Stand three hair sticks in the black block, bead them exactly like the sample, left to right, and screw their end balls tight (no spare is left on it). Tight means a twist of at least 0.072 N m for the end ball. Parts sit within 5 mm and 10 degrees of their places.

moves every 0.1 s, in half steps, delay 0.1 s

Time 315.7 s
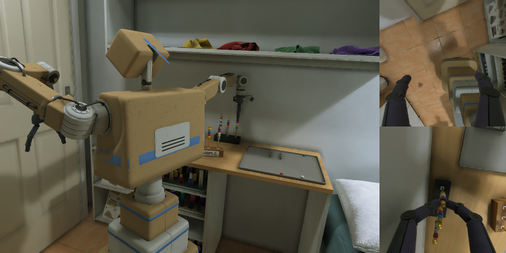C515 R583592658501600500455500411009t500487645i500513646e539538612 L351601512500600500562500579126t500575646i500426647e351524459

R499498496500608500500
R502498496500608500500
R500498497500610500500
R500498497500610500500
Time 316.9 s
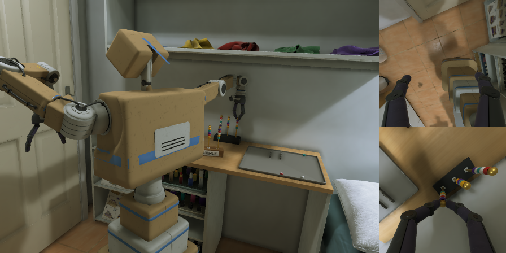C515 R583592658500600500469500595009t500487645i500513646e540541612 L351601512500600500562500579126t500575646i500426647e351524459

R500498497500612500500e500498500
R500498497500610500500
R499498496500604500500
R500498494501586499500
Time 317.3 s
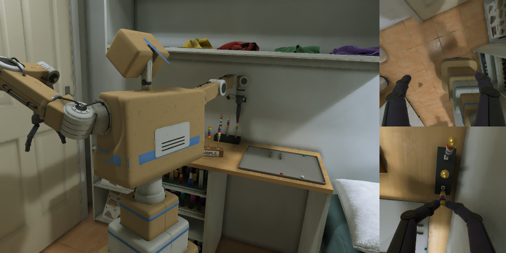C515 R583592658499600499547501588009t500487645i500513646e540541612 L351601512500600500562500579126t500575646i500426647e351524459

R502498496501564499500t500505498i500492497e499490499
R500498497500536500500t500502499i500498499
Rt500499500i500501500
Rt500497500i500503500
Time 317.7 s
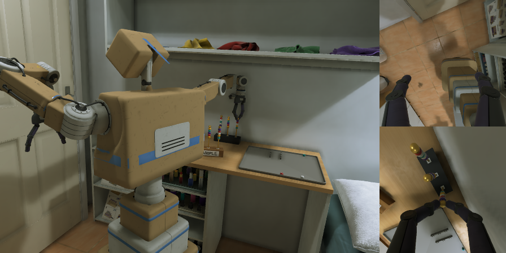C515 R583592658500600499577501564011t500487645i500514646e540540612 L351601512500600500562500579126t500575646i500426647e351524459

Rt500496500i500503500
Ri500503500
Rt500498500
Rt500498500i500502500
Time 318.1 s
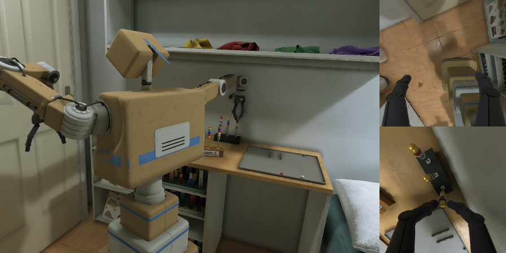C515 R583592658500600499577501564018t500482645i500517646e540540612 L351601512500600500562500579126t500575646i500426647e351524459

R499494496501496501500i500502501
R500494494501474501500t500498501
R502494496501448499500
R500496497501420499500
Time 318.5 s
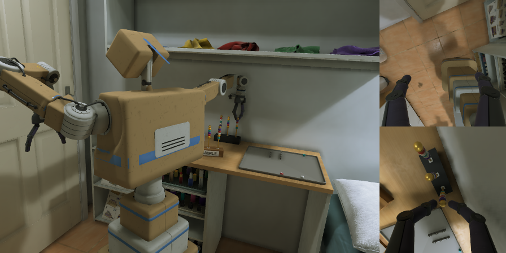C515 R583592658499600500564500577023t500480646i500519647e540539611 L351601512500600500562500579126t500575646i500426647e351524459

R497496497500400500500
R499496496500392500500
R500496494500392500500
R500496494500392500500
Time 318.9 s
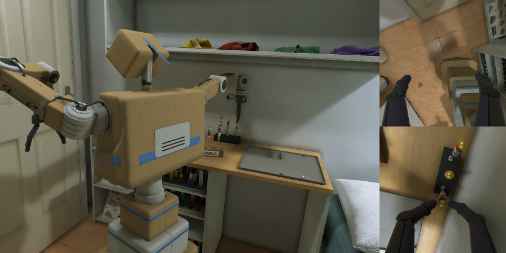C515 R583592658499600500494500600023t500480646i500519647e540534610 L351601512500600500562500579126t500575646i500426647e351524459

R500496497500392500500
R500496497500392500500
R499496496500390500500
R499496496501390499500
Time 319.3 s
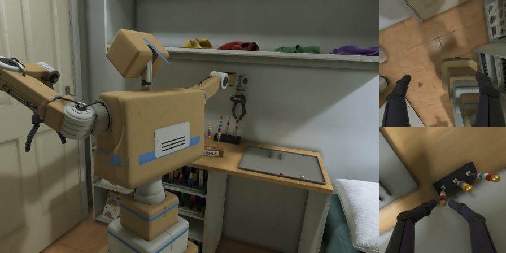C515 R583592658500600499425501566023t500480646i500519647e541529607 L351601512500600500562500579126t500575646i500426647e351524459

R500496497501390499500
R500496497500392500500
R500498497500390500500
R500496497501392501500
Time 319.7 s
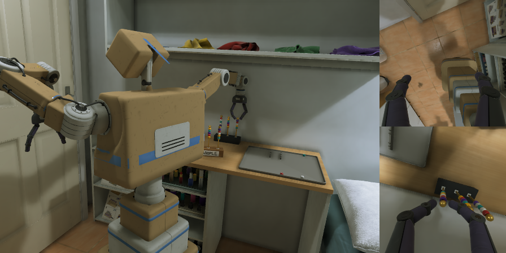C515 R583592658501600499400501492023t500480646i500519647e542525605 L351601512500600500562500579126t500575646i500426647e351524459

R500496494501394501500
R502496496500394500500
R500496497500394500500
R500498497501394501500
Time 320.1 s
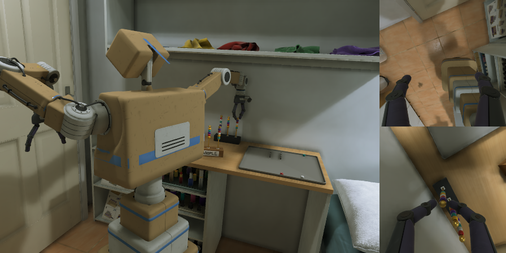C515 R583592658501600499436500423023t500480646i500519647e543525604 L351601512500600500562500579126t500575646i500426647e351524459

R500496497501394501500
R500496497500392500500e517526498
R499498496500398500500
R500498494501414501500
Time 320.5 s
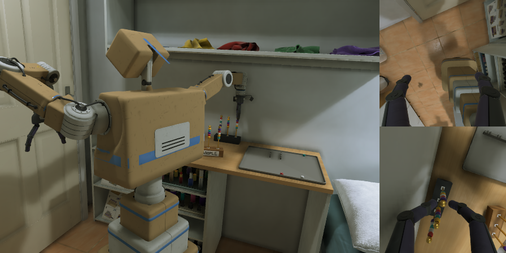C515 R583592658501600500508500400023t500480646i500519647e546529603 L351601512500600500562500579126t500575646i500426647e351524459

R499498496501436501500
R500496497500466500500
hold
hold
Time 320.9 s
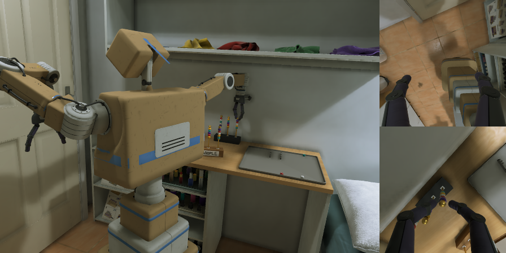C515 R583592658500600500537500407023t500480646i500519647e548531603 L351601512500600500562500579126t500575646i500426647e351524459

hold
R499496496501500501500
Rt500506500i500495500
hold
Rt500506500i500494500
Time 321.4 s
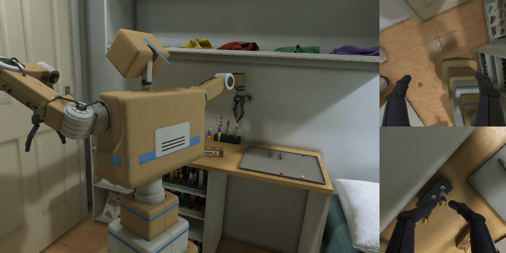C515 R583592658500600500537500407018t500483646i500517647e548531603 L351601512500600500562500579126t500575646i500426647e351524459

Rt500503499i500496499
R500498497500504500500t500506498i500491497
R500498497500524500500t500508496i500487494
R500498497500550500500t500507497i500489496
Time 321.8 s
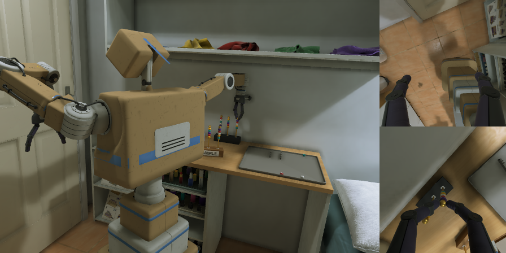C515 R583592658500600500534500406011t500487646i500513646e547531603 L351601512500600500562500579126t500575646i500426647e351524459

R499496496500578500500
R500496494500600500500t500507497
R502496496500610500500t500508497i500489496
R500496497500610500500
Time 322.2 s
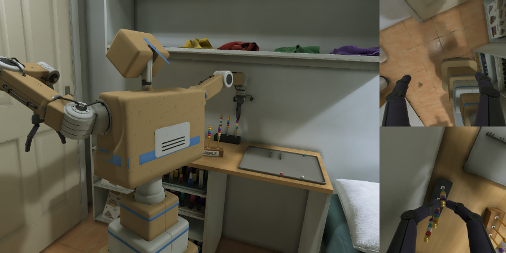C515 R583592658500600500475500403010t500487645i500513646e545527603 L351601512500600500562500579126t500575646i500426647e351524459

R500496497501610499500
R500498497501610499500
R499496496500608500500
R500498497500610500500t500506498
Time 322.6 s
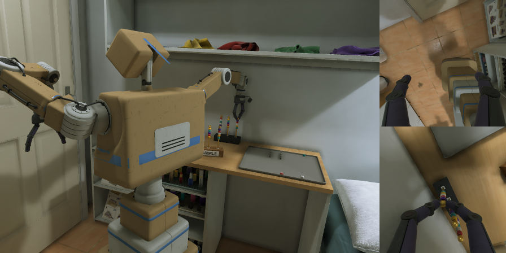C515 R583592658500600501413501451009t500487645i500513646e542524603 L351601512500600500562500579126t500575646i500426647e351524459

R500498497499610499500
R500496497499608499500
R500498497500610500500i500490497
R502498496500612500500i500491497
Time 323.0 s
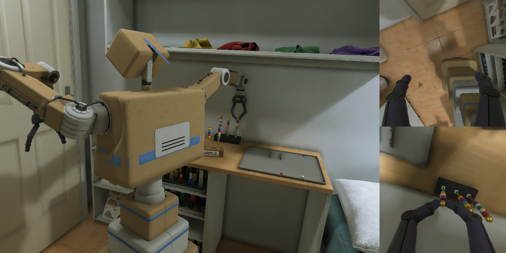C515 R583592658501600500404501528010t500487646i500513646e541526606 L351601512500600500562500579126t500575646i500426647e351524459

R500498494500612500500t500506498e496522514
R499498496500610500500t500505498i500492497
R499498496500610500500i500493497
R500498497500610500500t500504498
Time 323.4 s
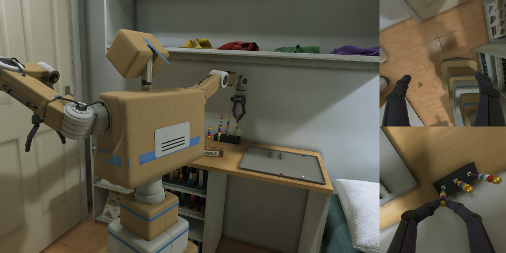C515 R583592658501600500454501589010t500487646i500513647e540531609 L351601512500600500562500579126t500575646i500426647e351524459

R500498497500610500500i500494498
R502498496500610500500i500493498
R502498496500612500500t500506498i500491497
R500498494501608501500t500507498i500490496
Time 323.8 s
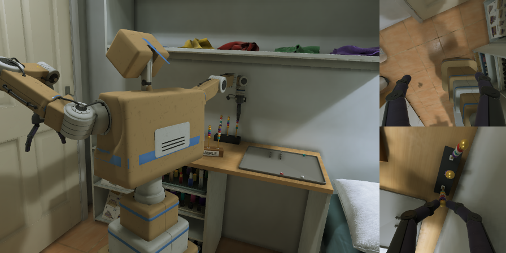C515 R583592658500600499532501595010t500487646i500513646e540539611 L351601512500600500562500579126t500575646i500426647e351524459

R499498496501588501500
R499498496500568500500t500505498i500493497
R500498497500538500500t500502499i500498499
Rt500499500i500501500
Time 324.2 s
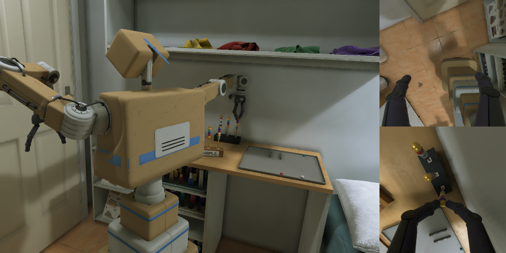C515 R583592658500600499579501561010t500487646i500513646e540541612 L351601512500600500562500579126t500575646i500426647e351524459

Rt500496500i500503500
Rt500495500i500505500
hold
hold
